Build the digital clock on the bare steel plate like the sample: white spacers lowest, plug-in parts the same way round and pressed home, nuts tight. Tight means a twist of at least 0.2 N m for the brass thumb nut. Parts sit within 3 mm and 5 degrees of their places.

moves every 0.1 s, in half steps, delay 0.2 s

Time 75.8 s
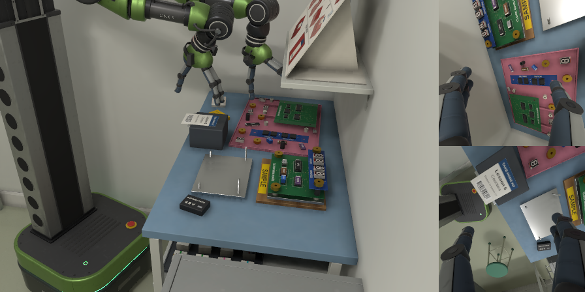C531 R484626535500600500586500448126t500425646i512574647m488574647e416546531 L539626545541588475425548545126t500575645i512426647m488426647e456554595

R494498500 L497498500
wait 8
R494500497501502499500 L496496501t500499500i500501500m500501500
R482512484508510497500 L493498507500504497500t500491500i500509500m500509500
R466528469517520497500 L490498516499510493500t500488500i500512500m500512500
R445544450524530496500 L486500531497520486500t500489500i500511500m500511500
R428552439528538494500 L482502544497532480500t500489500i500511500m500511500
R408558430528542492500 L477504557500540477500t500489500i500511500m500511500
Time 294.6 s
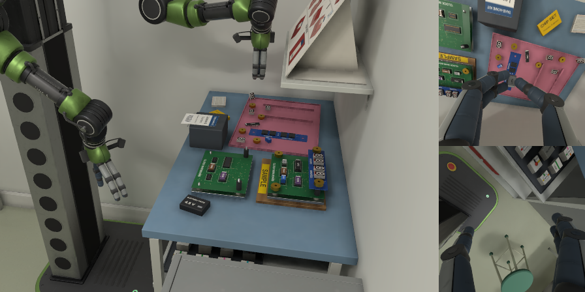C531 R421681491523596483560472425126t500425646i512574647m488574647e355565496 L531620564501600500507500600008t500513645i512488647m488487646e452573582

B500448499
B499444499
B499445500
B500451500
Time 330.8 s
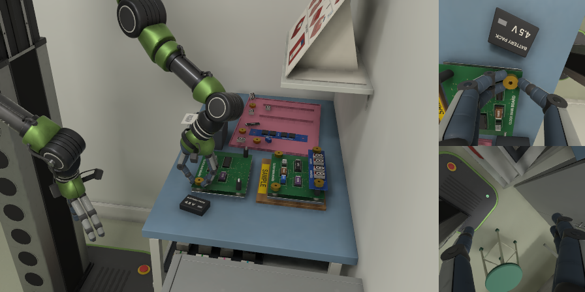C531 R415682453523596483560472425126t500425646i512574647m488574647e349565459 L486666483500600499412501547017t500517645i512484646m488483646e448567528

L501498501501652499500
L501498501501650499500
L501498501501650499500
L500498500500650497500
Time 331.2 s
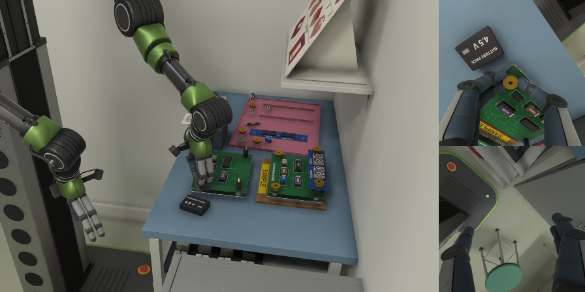C531 R415682453523596483560472425126t500425646i512574647m488574647e349565459 L487666483499600499480501598017t500517645i512484646m488483646e445567524

L501498499500652497500
L501498499500652497500
L501498499500652497500
L500496500497652497500
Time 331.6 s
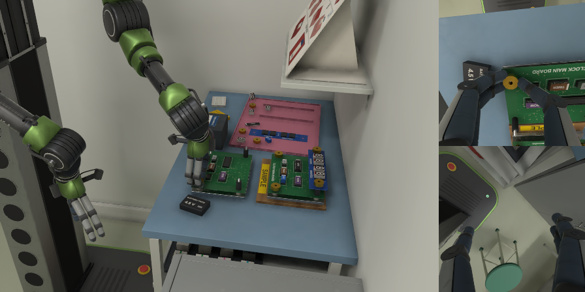C531 R415682453523596483560472425126t500425646i512574647m488574647e349565459 L487667483498600500553501585016t500517645i512484646m488483646e434573532

L499496499497652497500
L499498499497646497500
L499498499497638497500
L499498499497628497500
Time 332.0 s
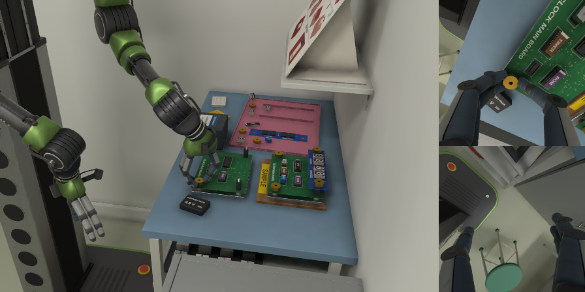C531 R415682453523596483560472425126t500425646i512574647m488574647e349565459 L487667483498600501600502503016t500517645i512484646m488483646e425577546

L497496500497616497500
L497496500497598497500
L499496499496564499500
L500496500496532499500
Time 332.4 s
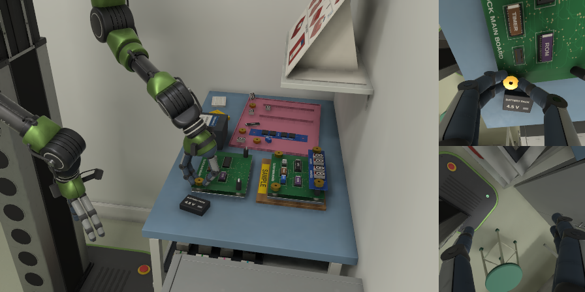C531 R415682453523596483560472425126t500425646i512574647m488574647e349565459 L487666483499600502585502447016t500518645i512484646m488483646e421579553

hold
hold
hold
Lt500490497i500506498m500507498
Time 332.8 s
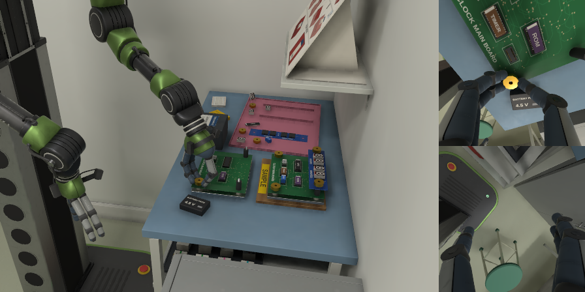C531 R415682453523596483560472425126t500425646i512574647m488574647e349565459 L487666483499600500576501436016t500517645i512484646m488483646e421579554

Lt500495498i500503499m500503499
Lt500501500i500500499m500500499
L499498501500482500500t500502500i500499500m500499500
L499498501499458499500t500502500i500498500m500498500
L499500501499430499500
L499500501499410499500t500501500
L501500501501394499500
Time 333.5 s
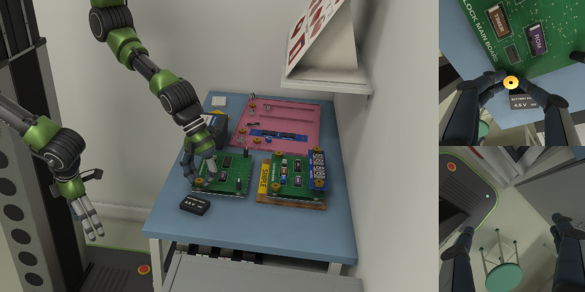C531 R415682453523596483560472425126t500425646i512574647m488574647e349565459 L487666483500600500587500452021t500520645i512482646m488481647e421579553

L501498501501378499500
L501498501501362499500
L500498500500354497500
L500498500501350499500i500499500
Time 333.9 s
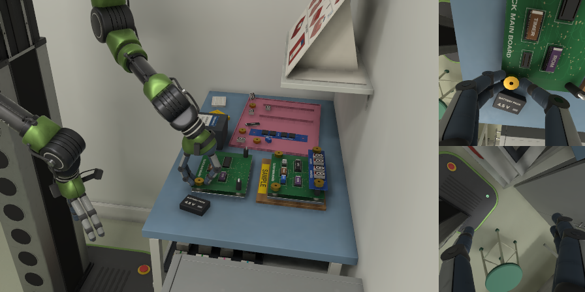C531 R415682453523596483560472425126t500425646i512574647m488574647e349565459 L487666483499600500600501506023t500521645i512481646m488480647e425578546

L499498501500350500500
L497498503501350501500i500499500
L497498503501350501500t500501500i500499500m500499500
L497498503501350501500
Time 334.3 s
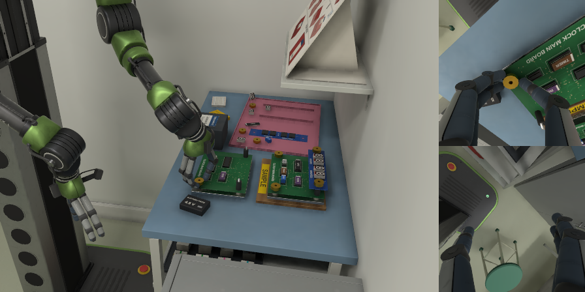C531 R415682452523596483560472425126t500425646i512574647m488574647e349565459 L487666483501600499551500586023t500521645i512481646m488480647e434573532

L496498501500350503500
L496498501500350503500
L497498500500350503500
L497498500499348501500
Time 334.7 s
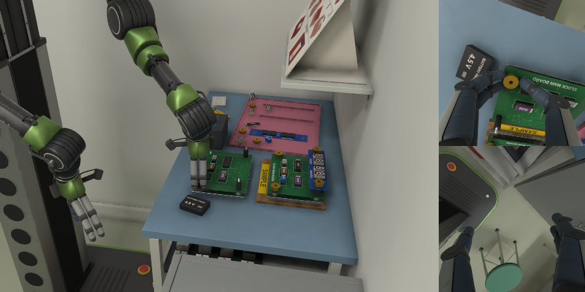C531 R415682452523596483560472425126t500425646i512574647m488574647e349565459 L487666483501600500477500597025t500522645i512480646m488480647e445566524

L497498500500348500500
L499498501500350500500
L499498501499350501500
L499498501499350501500
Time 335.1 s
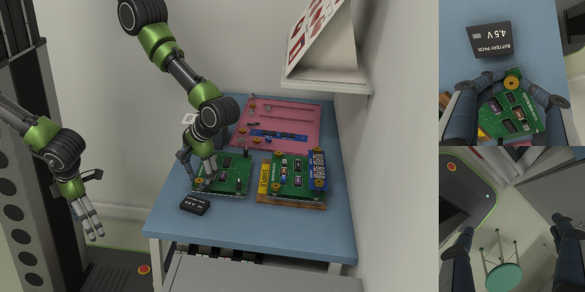C531 R415682452523596483560472425126t500425646i512574647m488574647e349565459 L486666483501600500410500544025t500522645i512480646m488479647e449567528

L497498500499350501500
L497498500499350501500
L497500500499350499500
L497500500499354499500
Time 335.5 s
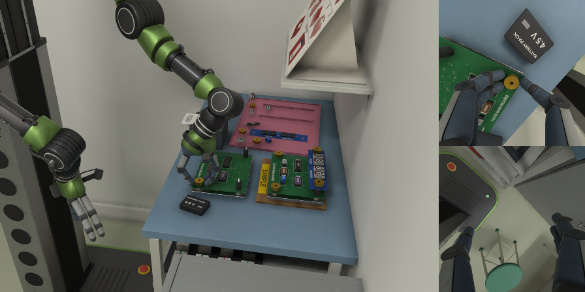C531 R415682453523596483560472425126t500425646i512574647m488574647e349565459 L487666483500600501409500459025t500522645i512480646m488479647e441573539

L499498501499368499500
L500498500497392500500
L500498500497432497500
hold
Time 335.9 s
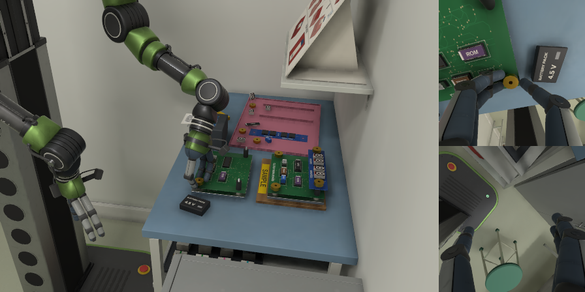C531 R415682453523596483560472425126t500425646i512574647m488574647e349565459 L486666482499600500475500403025t500522645i512480646m488479647e429577549

hold
hold
L500500500500500500500
hold
